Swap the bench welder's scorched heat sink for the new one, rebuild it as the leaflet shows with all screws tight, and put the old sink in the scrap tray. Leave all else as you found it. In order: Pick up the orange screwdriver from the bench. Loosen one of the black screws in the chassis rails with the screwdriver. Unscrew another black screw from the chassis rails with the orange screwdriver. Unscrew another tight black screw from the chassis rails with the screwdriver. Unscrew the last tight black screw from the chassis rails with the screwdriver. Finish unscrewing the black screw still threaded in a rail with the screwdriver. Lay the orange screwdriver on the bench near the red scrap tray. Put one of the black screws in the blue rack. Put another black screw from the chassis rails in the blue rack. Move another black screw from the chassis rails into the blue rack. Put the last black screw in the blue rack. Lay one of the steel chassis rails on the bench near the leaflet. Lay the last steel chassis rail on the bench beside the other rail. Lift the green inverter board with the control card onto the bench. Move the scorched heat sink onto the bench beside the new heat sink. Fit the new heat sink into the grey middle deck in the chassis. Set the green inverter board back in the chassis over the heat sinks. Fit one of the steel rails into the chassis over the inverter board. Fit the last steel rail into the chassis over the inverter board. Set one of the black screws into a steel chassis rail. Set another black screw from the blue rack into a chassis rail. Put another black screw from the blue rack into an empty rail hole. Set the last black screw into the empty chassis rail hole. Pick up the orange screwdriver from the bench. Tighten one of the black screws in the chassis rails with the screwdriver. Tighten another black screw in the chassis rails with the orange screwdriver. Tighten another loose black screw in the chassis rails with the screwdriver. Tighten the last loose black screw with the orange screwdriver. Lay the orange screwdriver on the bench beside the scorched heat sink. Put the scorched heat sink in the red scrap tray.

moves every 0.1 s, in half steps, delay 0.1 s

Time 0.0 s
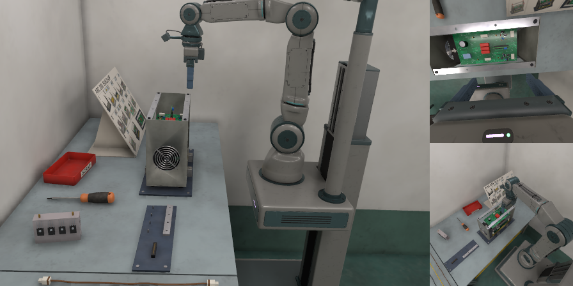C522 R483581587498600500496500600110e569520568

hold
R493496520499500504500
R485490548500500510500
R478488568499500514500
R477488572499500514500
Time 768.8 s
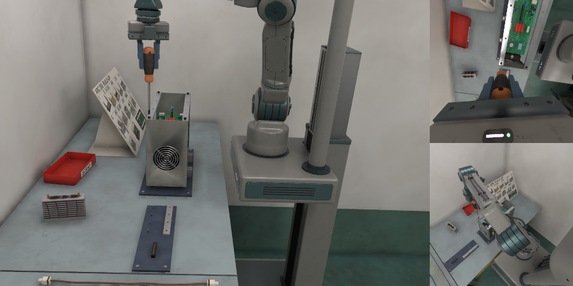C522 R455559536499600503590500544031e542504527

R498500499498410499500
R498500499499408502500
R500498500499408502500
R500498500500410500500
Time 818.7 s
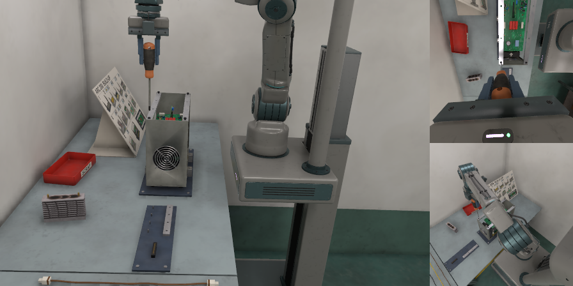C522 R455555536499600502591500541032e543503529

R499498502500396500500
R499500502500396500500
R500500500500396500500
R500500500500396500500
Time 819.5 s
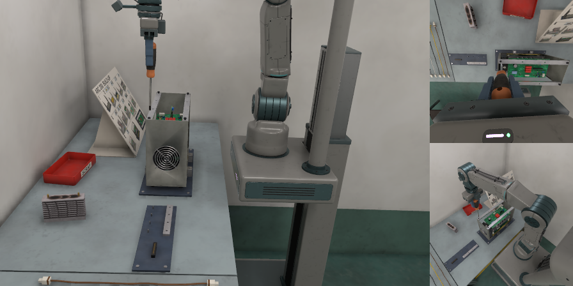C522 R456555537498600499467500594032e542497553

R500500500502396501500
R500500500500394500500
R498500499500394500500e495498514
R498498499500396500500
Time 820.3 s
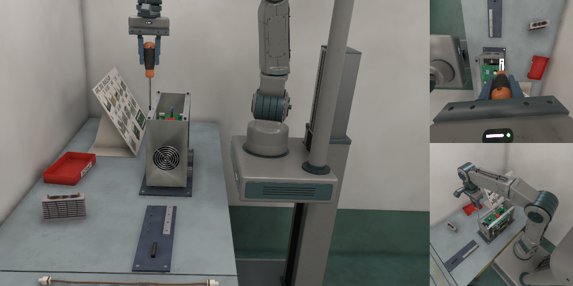C522 R456556537501600498405500469032e542496560

R560504502499460502500e522498605
R570504502500462500500
R576502504500462500500
R576504504498462499500
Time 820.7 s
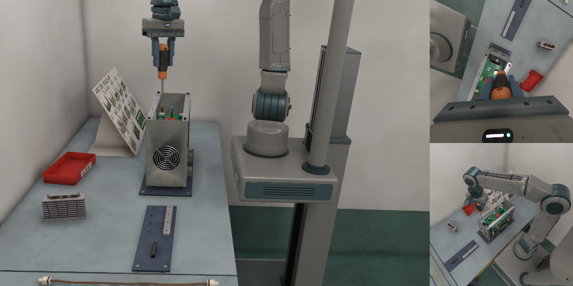C522 R471556537500600498422499438032e546497584

R566502504500462497500
R553500499501464498500e493520564
R529502494501478498500
R510504497
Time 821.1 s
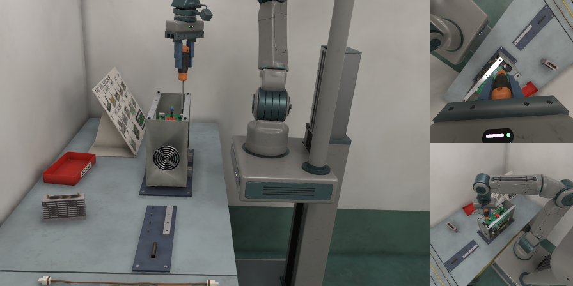C522 R482557537501600499439500421032e546500598

R501504498
R501506498
hold
hold
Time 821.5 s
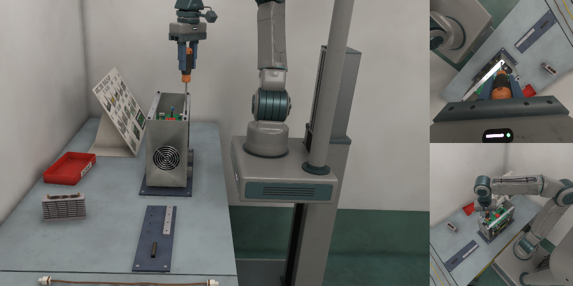C522 R483558537502600499439500421032e546500598

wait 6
R498502499
hold
R498502499
hold
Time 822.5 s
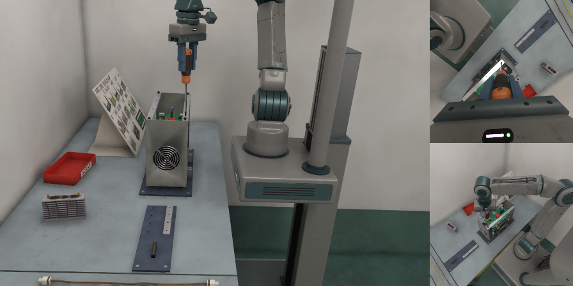C522 R482559537502600499439500421032e546500598

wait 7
R499502502
R499504502
R499506502
R500506500
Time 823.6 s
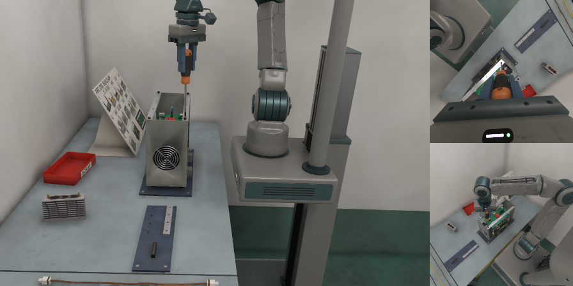C522 R482559537502600499439500421032e546500598

R500506500
R500506500
hold
hold
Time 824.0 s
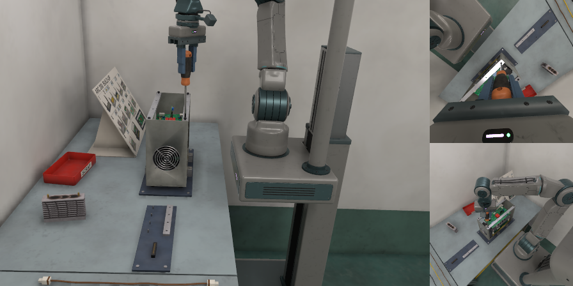C522 R482560537502600498439500421032e546500598

R500506500500532500500
R500506500500566500500e508496493
R500504500500580500500e504498498
R500504500500576500500e500500500
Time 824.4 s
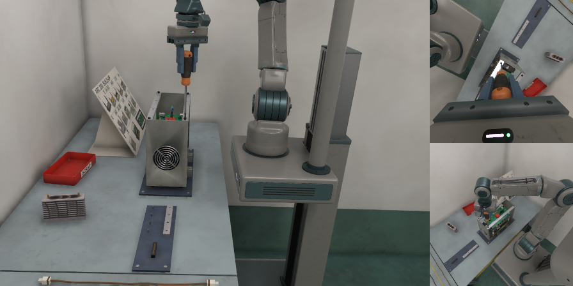C522 R482560537501600498410500456032e547500597

R500504500500548500500
R500504500500518500500
hold
hold
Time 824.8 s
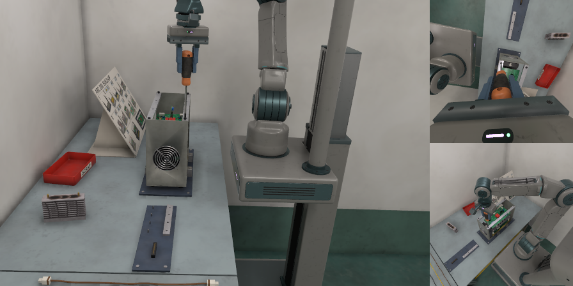C522 R482560537500600498405500470032e547500597

R500504500500534500500e497500500
R500504500500568500500e500500497
R499504502500580500500e498500499
R499504502501576498500e498500499
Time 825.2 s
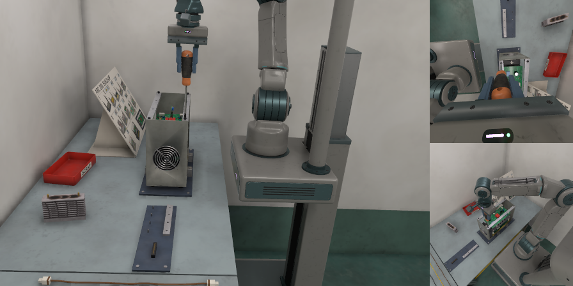C522 R482560537499600498400500509032e547500597

R499502502500548500500
hold
hold
R500502500
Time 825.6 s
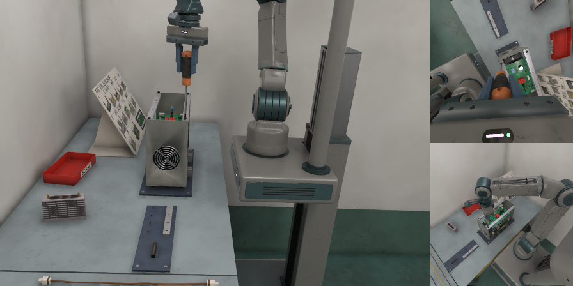C522 R482560537499600497405500530032e547500597

R500502500501506498500
R500502500501538498500e498500499
R499502502500570500500
R499502502500584500500e501498498
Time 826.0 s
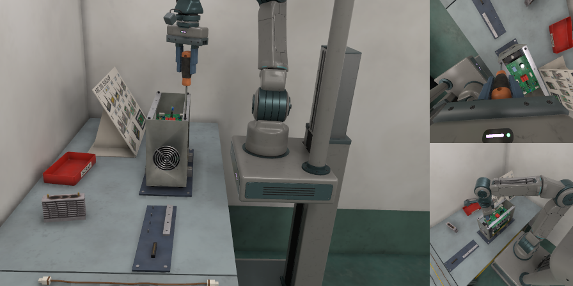C522 R482560537499600498416500554032e547500596

R499502502500588500500e497500500
R498500503501586498500e502500497
R499500504500586500500e501500498
R500500503502588501500e496500505
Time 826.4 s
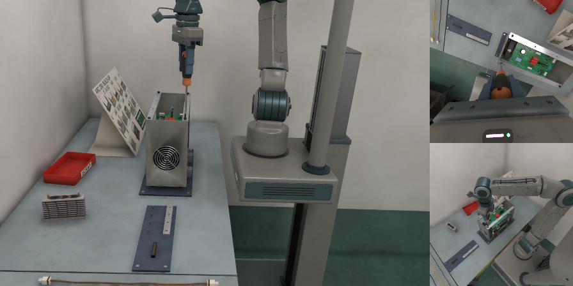C522 R482560537498600498466501594032e547500597

R500502503502588501500e498500499
R499502502503586500500e501500496
R499502502503586500500e499498494
R499502502503588500500e503496492
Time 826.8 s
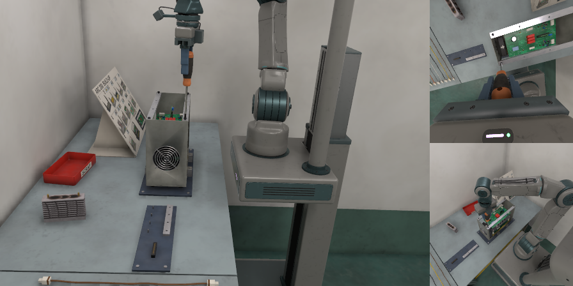C522 R482560537498600500531500595032e547500597

R499502502502588501500e502498497
R499502502502586501500e502500497
R499502502502586501500e500500500
R500502503502588501500e498502503
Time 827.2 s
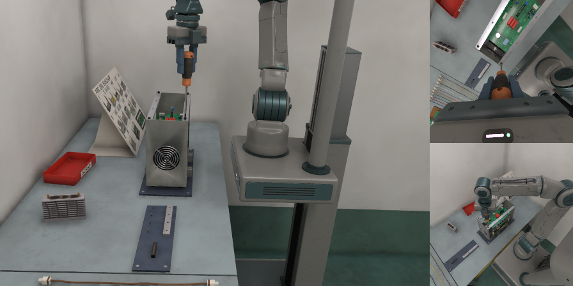C522 R482560537499600501583500556032e547500596

R500502503502588501500e499502504
R500502503502586501500
R502502501503586500500
R502502501503588500500
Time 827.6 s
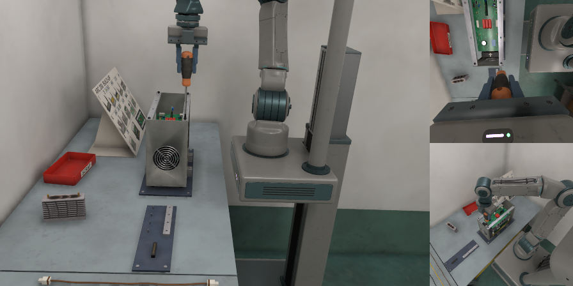C522 R482560537500600501600500494032e549499595

R502504501503586500500
R502504501503586500500
R502504501503582500500
R500504503503550500500
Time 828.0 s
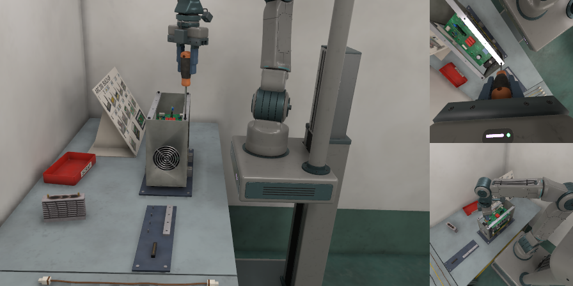C522 R482560537501600501573500432032e552498591

R500504503501518498500
hold
hold
R500498500503498500500
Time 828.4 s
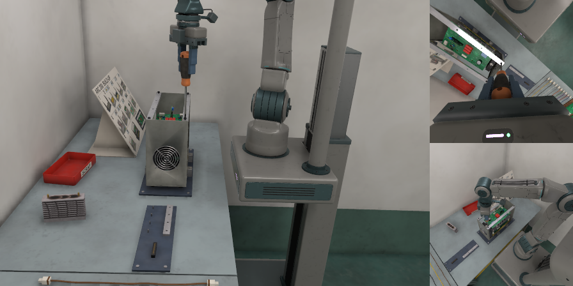C522 R482560537501600500571499429032e553498591

R499494502
R499490502
R500488503502494501500
R500492500500462500500e496500505
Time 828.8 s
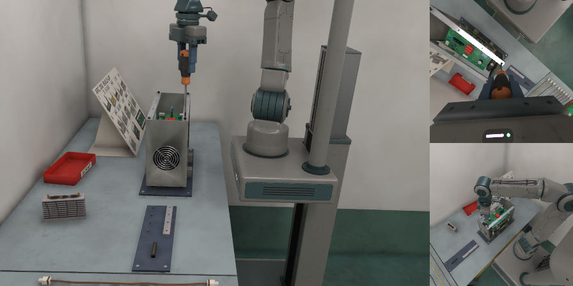C522 R482559537501600502572500431032e553498591

R500496500500426500500
R500498500500410500500
R500498500500410500500
R499498502500410500500e462514539
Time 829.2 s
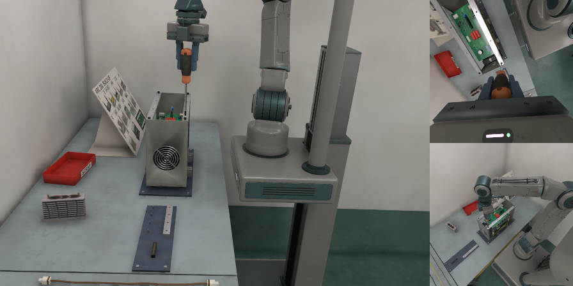C522 R482558537500600502600500493032e549499595

R498500499500410500500
R497500500500410500500
R498500499500410500500
R498500499500408500500
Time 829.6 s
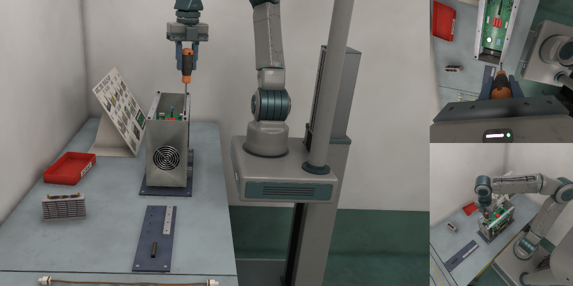C522 R482558537499600502586500551032e540503604

R499500502500408500500
R500498500500410500500e453526530
R500500500501410498500
R500500500501410498500
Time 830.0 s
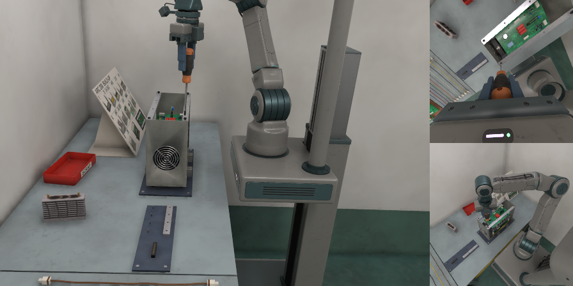C522 R482558537498600501534500594032e529509611

R498500499500408500500
R500500497500408500500
R501500498500410500500
R501500498500410500500
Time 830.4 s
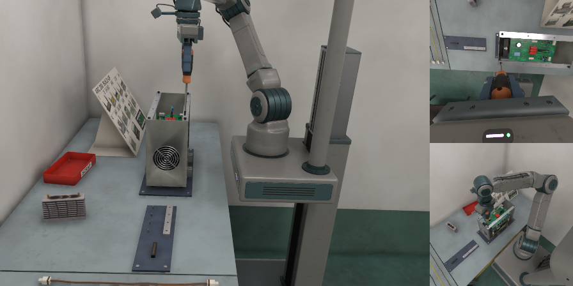C522 R482558537498600499466500594032e515518617

R502500501500410500500e464526508
R501500498500410500500e489508502
R504498498500410500500e496502499
R503498500500408500500e494504501
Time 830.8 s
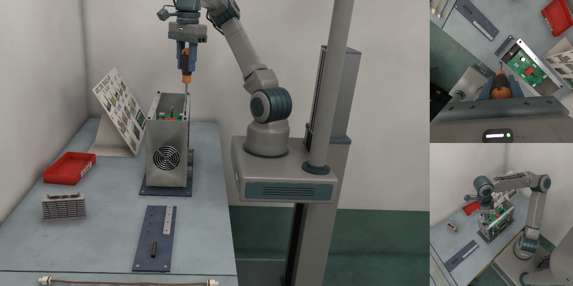C522 R483558537499600498414500551032e509522618

R500500500500408500500e503498500
R500500500500410500500e506496499
R503498500500410500500e503498500
R502500501500408500500e500500500
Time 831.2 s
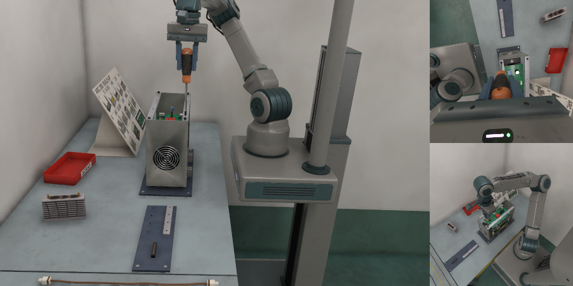C522 R482558537500600498401500485032e509522618

R500500500500408500500e497502500
R500500500500408500500e504496498
R500500500500416500500e504498501
R502500501500448500500e502500501
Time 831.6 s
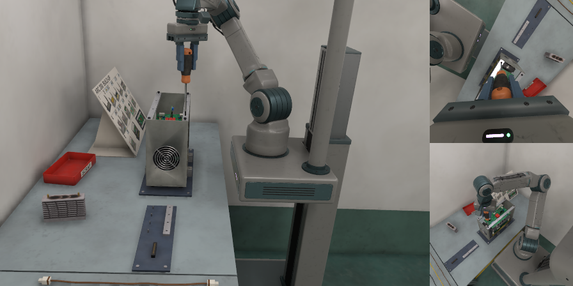C522 R482558537502600498436500423032e510522618

hold
R500498500500496500500
hold
hold
